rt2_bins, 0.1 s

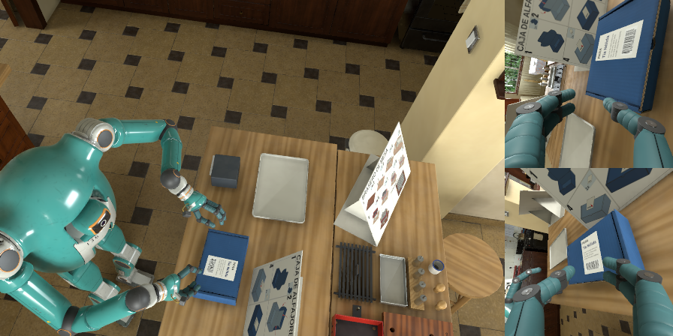R 508 -6 943, 44 68 -59, 5 -67 -74, 40, tips 0 -29 145, 12 28 147, -12 28 147. L 481 213 946, 81 -12 -58, -59 -25 -77, 40, tips 0 30 145, 12 -28 147, -12 -28 147. Base. Camera 793 -366 2356, -17 51 -84, 92 39 5

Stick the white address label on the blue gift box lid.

0 127 127 128 128 127 128 173 128 128 128 128 128 128 128 128 128 128 128 128 128 128 128 174 128 128 128 128 128 128 128 128 128 128 128 128
